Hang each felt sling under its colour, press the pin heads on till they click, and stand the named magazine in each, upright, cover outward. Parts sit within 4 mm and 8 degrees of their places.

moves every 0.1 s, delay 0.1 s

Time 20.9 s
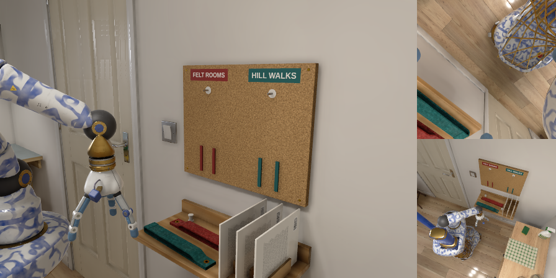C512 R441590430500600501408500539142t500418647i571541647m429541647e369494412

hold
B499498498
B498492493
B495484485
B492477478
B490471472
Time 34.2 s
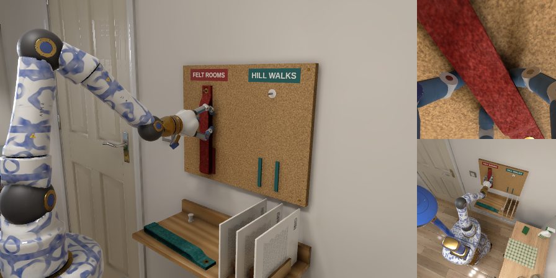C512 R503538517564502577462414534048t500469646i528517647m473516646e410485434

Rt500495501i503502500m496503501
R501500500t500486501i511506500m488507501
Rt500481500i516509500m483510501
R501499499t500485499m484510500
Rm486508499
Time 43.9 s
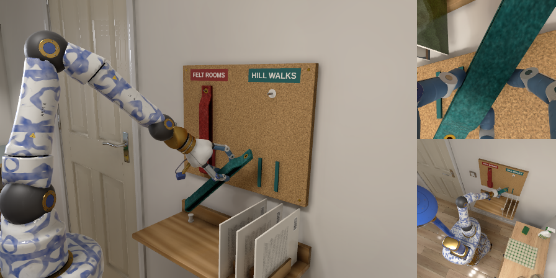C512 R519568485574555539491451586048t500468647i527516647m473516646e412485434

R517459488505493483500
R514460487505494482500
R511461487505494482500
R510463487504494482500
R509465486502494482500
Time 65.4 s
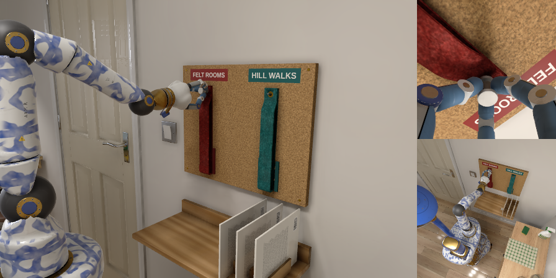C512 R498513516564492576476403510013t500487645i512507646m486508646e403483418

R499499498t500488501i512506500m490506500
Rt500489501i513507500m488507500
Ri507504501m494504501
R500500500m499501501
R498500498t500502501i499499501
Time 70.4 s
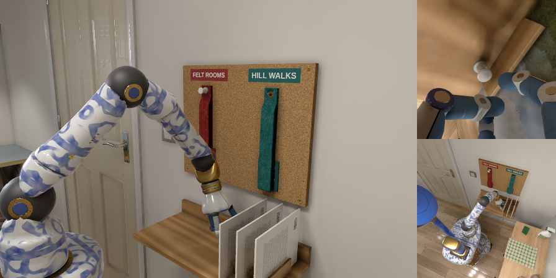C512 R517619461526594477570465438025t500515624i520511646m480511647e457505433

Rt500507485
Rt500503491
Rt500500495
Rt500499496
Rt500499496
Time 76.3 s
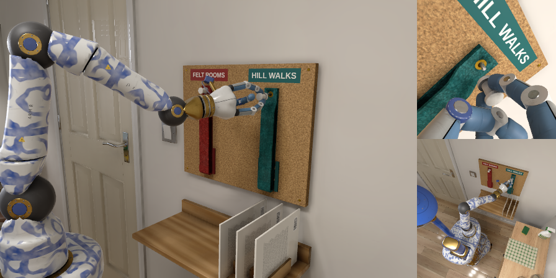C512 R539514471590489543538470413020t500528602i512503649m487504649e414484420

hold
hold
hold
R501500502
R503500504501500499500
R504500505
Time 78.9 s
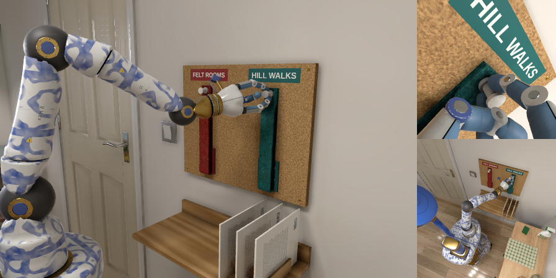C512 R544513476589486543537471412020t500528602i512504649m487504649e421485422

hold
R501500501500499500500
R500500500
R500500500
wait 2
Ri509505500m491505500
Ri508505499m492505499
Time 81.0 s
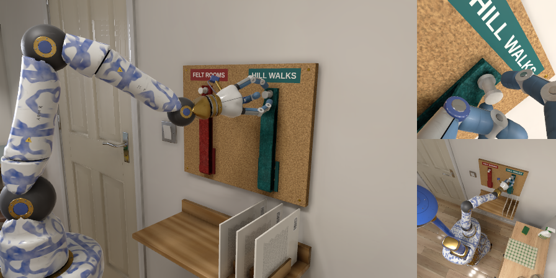C512 R542513474589486543538471412038t500528602i523513647m477513647e419485422

R490500486499496501500
R495499491498493501500
R499499495497490502500
R502499496497489503500
R502500496497489503500
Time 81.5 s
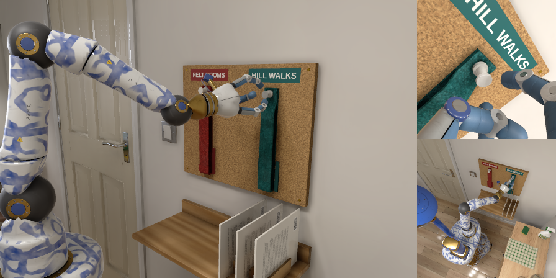C512 R538513469583491556551469420038t500528602i523513647m477513647e415484419

R502499497497490503500
R501499497497489503500
R501499497497489502500
R502499497497489502500
R502499497497490502500
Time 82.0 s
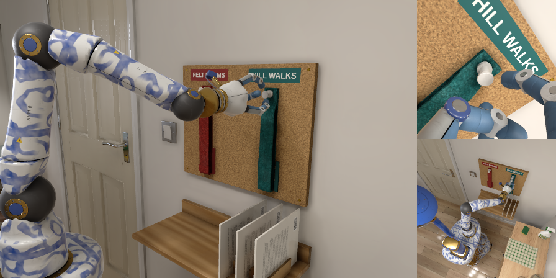C512 R539512468571497571566468433038t500528602i523513647m477513647e419484417

R501500498498492502500
hold
hold
R500499500
hold
hold
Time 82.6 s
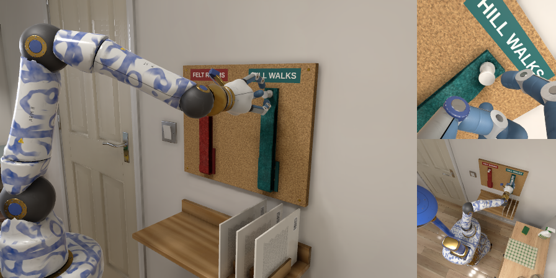C512 R539512468565500576572468438038t500528602i523513647m477513647e421485417

R500500500
R501500501t500463544i495497500m506498500
R503500504t500462545
R503500504t500467531m505497500
R502500502i495497500m505497500
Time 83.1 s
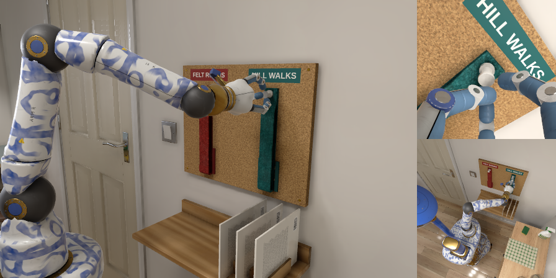C512 R540512469565500576572468438017t500494645i518511647m482511647e422485417

Rt500497501i495497500m505497499
Ri495497500m505497499
Ri495497500m505497500
Ri495497500m504498500
Ri495497500m504498500
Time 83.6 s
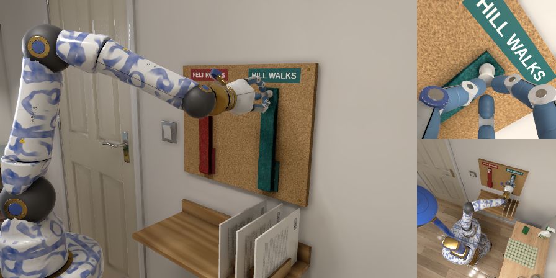C512 R540512469565500576572468438009t500491646i512507647m488507647e422485417

Rt500503499i496498498m504498498
Rt500507496i491495494m509495494
Rt500499500i499500500m501499500
hold
R500500501
R501500502
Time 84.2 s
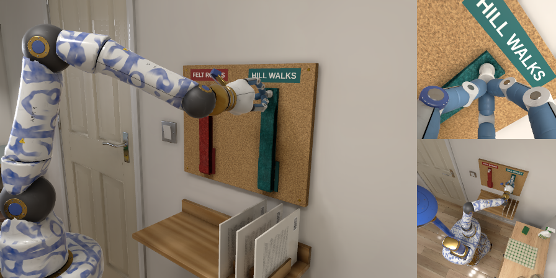C512 R540512469565500576572468438003t500491646i508505646m492505646e422485417

R503500503
R503500504
R503500504
R503499503
R503499503
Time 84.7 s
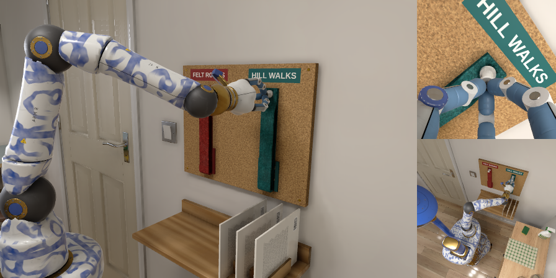C512 R541513470565500576572468438003t500490646i508505647m492505646e423485418

R503500503500499501500
R504500505i501500500
R505500506
R505501507i501501501
R506501509t500503499i497499499m503500499
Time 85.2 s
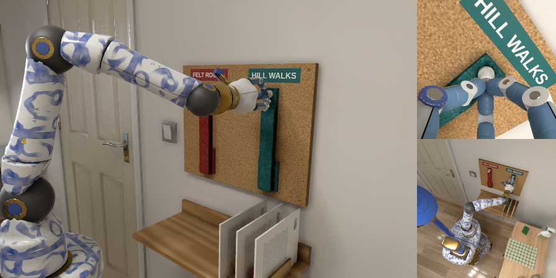C512 R542512470565500576572468438003t500490646i508504646m492504646e425486418

R506501510t500507497i492497496m508497496
R508501511t500508496i491496495m509496495
R502501502t500508496i491496495m509496495
Rt500508496i491495495m509495495
Rt500509495i490495494m510495494
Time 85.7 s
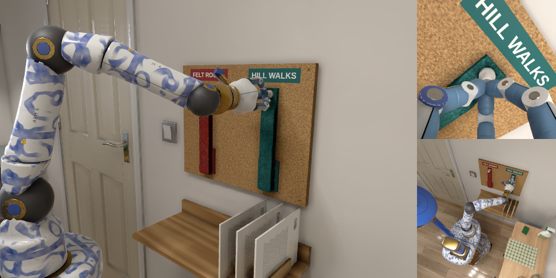C512 R542512471564500576573468439000t500491646i506503644m494503644e425486418

Rt500509495i489494494m511494494
Rt500510495i488494493m512494493
Rt500511494i487493492m513494492
R500500501
R498500498m512494492
R496499495t500510495i488494493m512494493
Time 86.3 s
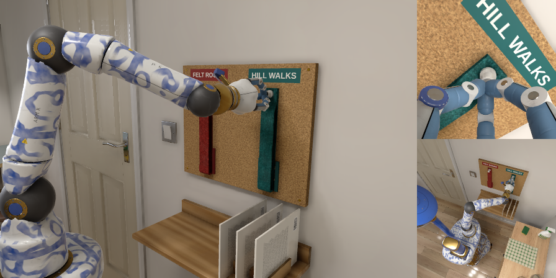C512 R542513471565500576572468439000t500492645i506502644m494502644e424486418

R496499496t500498501i503503502m498503502
Rt500501500i498500500m501500500
Rt500499501i502502502m498502502
hold
hold
R491500490t500498500i503502500m498502500
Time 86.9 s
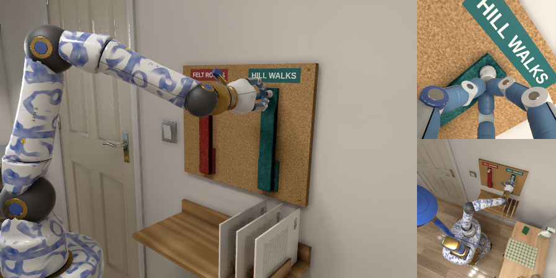C512 R541512470565500576572468439003t500490647i508504647m492504647e423485418

R482501480t500492500i508504500m493504500
R478503478497501499500t500487500i512507500m488507500
R481508485494501498500t500484500i515509500m485508500
R485512492491502497500t500483500i516509500m484509500
R489515497489503496500t500482500i516509500m484509500
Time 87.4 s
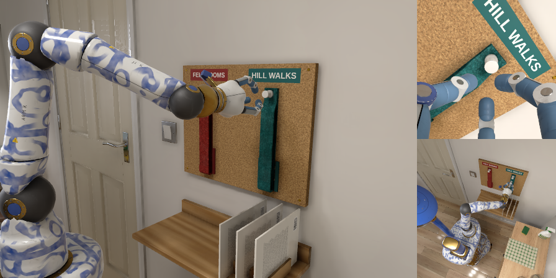C512 R533514462566502575571465439028t500477647i519511647m482511647e416484416

R492519504485503494500t500486500i513508500m487508500
R495522509483503494500i508505500
R496521511483503494500
R496521512482503494500
R497521511482503495500
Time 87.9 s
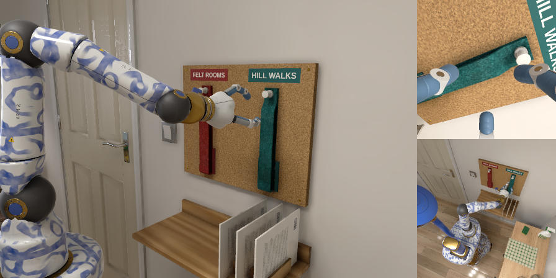C512 R529524464571514569563443447067t500458647i536521647m464521647e410483417

R497521511482503495500
R496520510481503495500
R496520510481502496500
R496519509481502497500
R496520509482502498500
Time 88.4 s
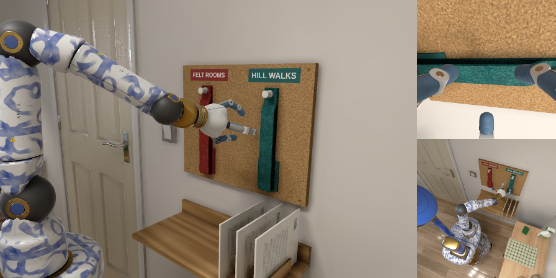C512 R527537470576530557553421470068t500458647i536521647m464521647e408483418

R496520508481501499500
R496519508481500499500
R496519507481500500500
R496520507481500502500
R497520506481499503500
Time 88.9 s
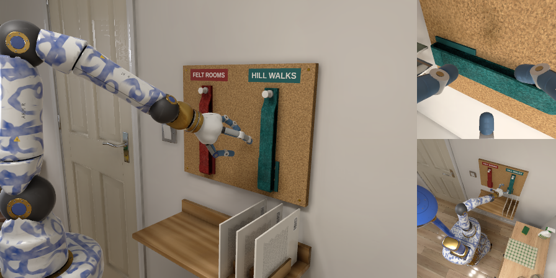C512 R525548473577546543551414499068t500458647i536521647m464521647e409483419

R499519505482498503500
R499519504482497504500
R500518503482496506500
R501518502483495507500
R502517501483494507500
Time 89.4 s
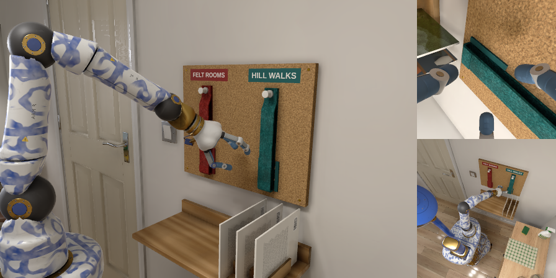C512 R524559475572564529556423529068t500458647i536521647m464521647e416484422

R504516500483493507500
R505515498484493508500
R506514497485492508500
R506512496485491508500
R506512495486491508500
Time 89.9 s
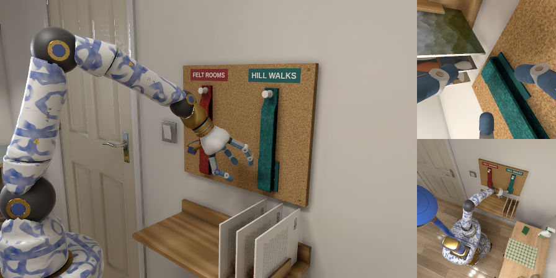C512 R526567474559579517559444558068t500458647i536521647m464521647e427487423

R506511494486491509500
R505510493487490509500e524509498
R505510492487489509500
R504509491488489509500
R504509492489489509500
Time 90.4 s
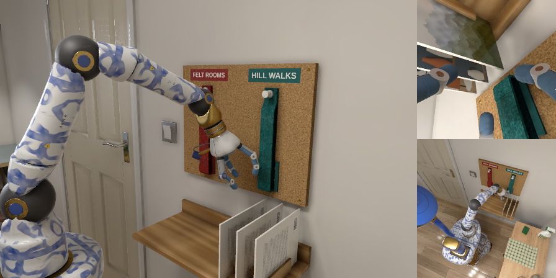C512 R528573470543590505553470580068t500458647i536521647m464521647e439491423

R503508491489488510500
R502508490489488510500
R501508489490488510500
R501509489490488511500
R500511489491488511500
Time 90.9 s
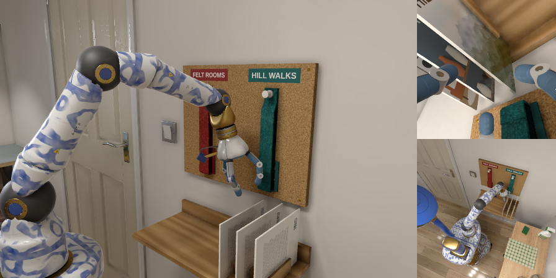C512 R529578465526596495536495593068t500458647i536521647m464521647e449497423

R500513490492489510500
R499515491494492508500
R500514495496495505500
R500509497
hold
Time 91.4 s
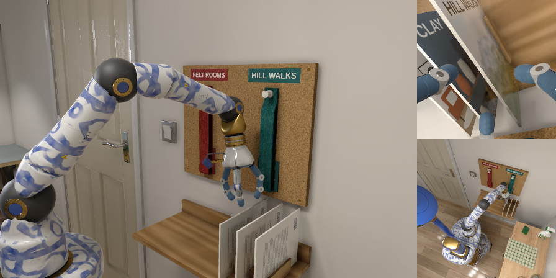C512 R528585460513598487521510597068t500458647i536521647m464521647e455502424

hold
hold
R501509501501499500500
R502518501501499501500
R501521500
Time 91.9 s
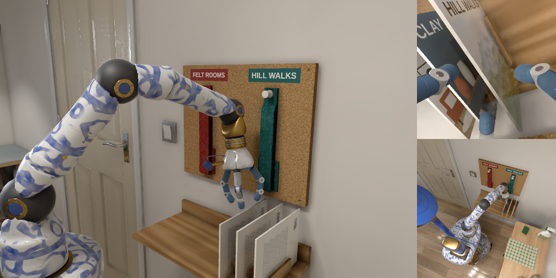C512 R529588460513598488520509597068t500458647i536521647m464521647e457503424

R501519500
R500517500
R500515500
R500510500
hold
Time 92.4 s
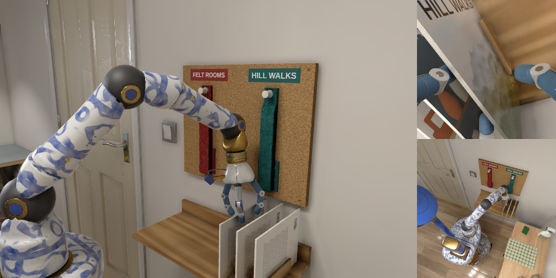C512 R529597460513598488520510597068t500458647i536521647m464521647e459505425

hold
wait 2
Rt500501500i492495500
Ri492495503
Ri482490495
Ri482490494
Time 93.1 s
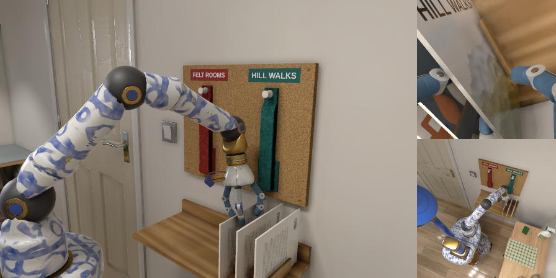C512 R529598460513598488520509597064t500459647i531518647m464521647e459505425

Ri482490493
Ri484491491
Ri485491491
Ri486492491
Ri488493493
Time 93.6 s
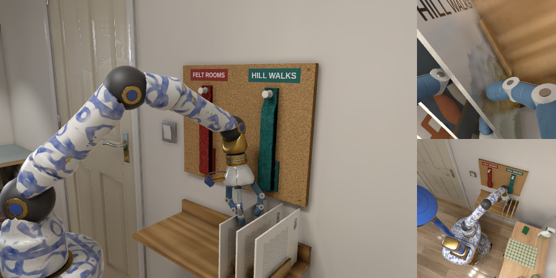C512 R529598460513598488520509597042t500459647i503502635m464521647e459505425

Ri489493493
Ri489494492
Rt500500499i489493490m501499500
Rt500501499m502500500
Rt500503499m504500500
Rt500505499m505501500
Rt500506499m506502500
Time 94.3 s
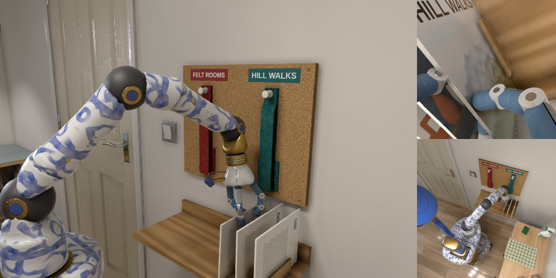C512 R529598461513598488520509598043t500458646i495497632m464520647e459505425

Rt500507500m506503500
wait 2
R493492492499500499500
R486483485498500497500e481483490
R482471482
R484463484498500499500
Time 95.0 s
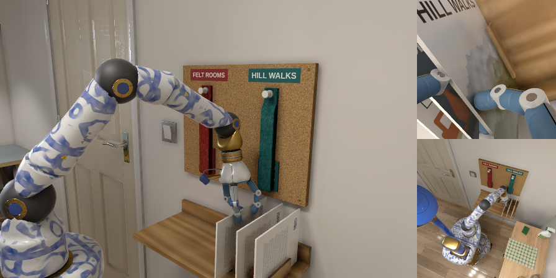C512 R524591455516598487520510597043t500459647i495498632m463521647e452499421

R486459490496498500500t500499500m501499499
R485459496493495500500t500498499m502499498
R486470501491493500500m504499498
R487482504489492500500t500500498m507502497
R487490507487490500500t500503499m509504499
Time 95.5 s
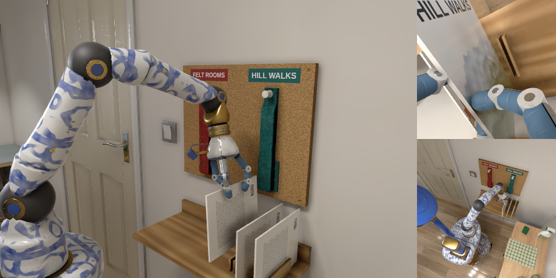C512 R518575453518596478512520597046t500456646i494495631m462518646e443493421

R486492509486488500500t500506499m511506499
R486493509485487499500
R487494509485487498500
R487494511486487498500t500502501m501501501
R488494513486487499500t500503502m502501502
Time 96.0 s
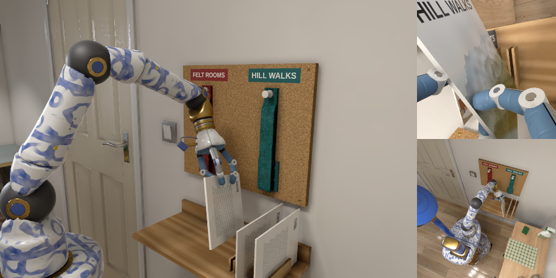C512 R511571456527587459491544589044t500458646i495497632m463520646e439492427

R489493514486487498500t500504502
R490493515485487498500t500505501m507503501
R490493516486487498500t500506499m510503499
R492494518486487498500t500506498m512503498
R492494518486486498500
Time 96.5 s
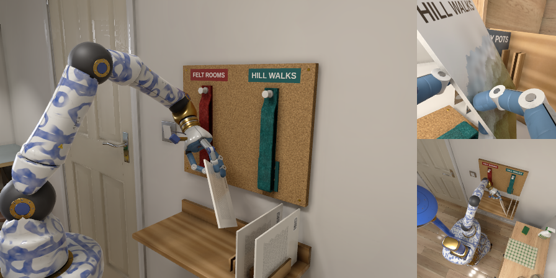C512 R506567464542574447474566571044t500459648i494497632m462521648e437492433

R493494519486486498500
R493494518486487498500
R494494518486487497500
R495494517486487496500
R496493517486487496500e502504511
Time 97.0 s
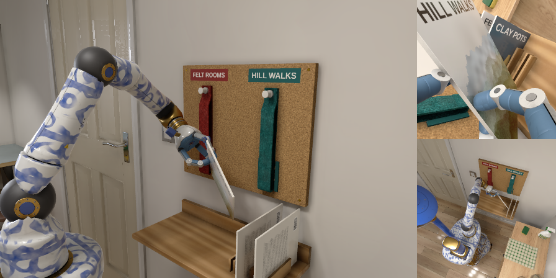C512 R503563474560555443462583541044t500459647i495497632m463521648e437495441

R496494517486487496500e502504510
R497494516486487496500
R496494515485487496500
R496494515485487496500
R496495515486488496500
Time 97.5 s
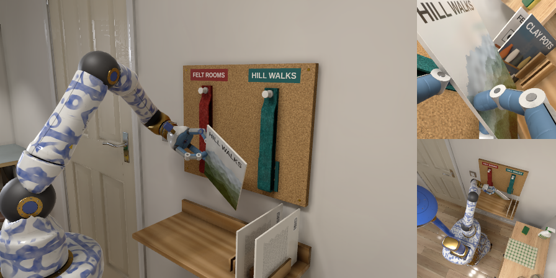C512 R501560483577536447462592508044t500459647i495497632m463521648e437496447

R496495515486488495500
R495495515485488495500
R495495516485488495500
R495496517485489495500
R496496517485489495500
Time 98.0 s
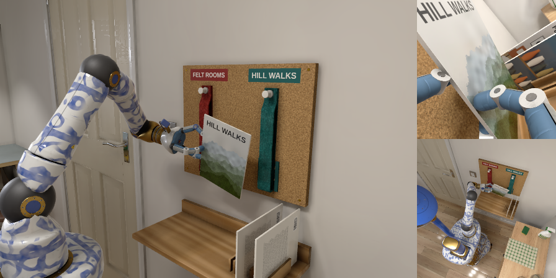C512 R499557491589516458472593476044t500459647i495497632m463521648e436498452

R497496518485489495500
R499496517486490495500
R504497515490493496500
R508498511494495498500
R506499506497497499500
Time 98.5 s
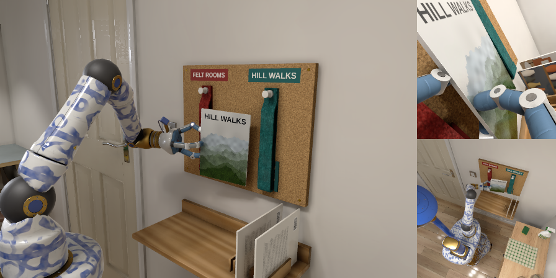C512 R500555500596503471483587453044t500459647i495497632m463521648e436501456

hold
hold
hold
R508500502498503498500e508508505
R515501503497505498500e513513510
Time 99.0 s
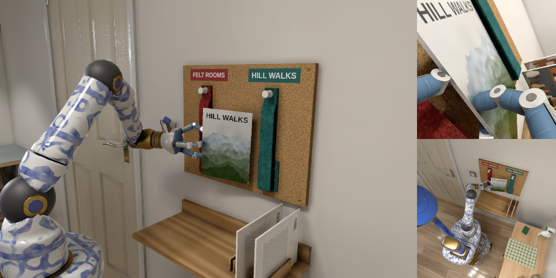C512 R502555501595501470484586452044t500459647i495497632m463521647e437502457

R520503502497506498500e512513510
R520501498498506498500e506510509
R520500495499505499500e501506507
R519499492500503499500
R518500489t500499499m502499499
